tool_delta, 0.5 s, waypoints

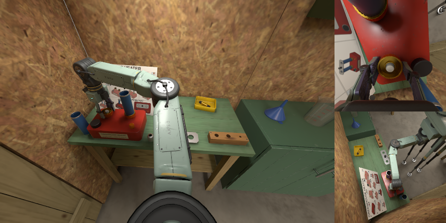R -336 450 489, 0 100 0, -33 0 -94, 57. Base. Head 5 43. Camera 1354, 0 68 74, 100 0 0

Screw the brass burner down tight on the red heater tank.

R501500501501500625494
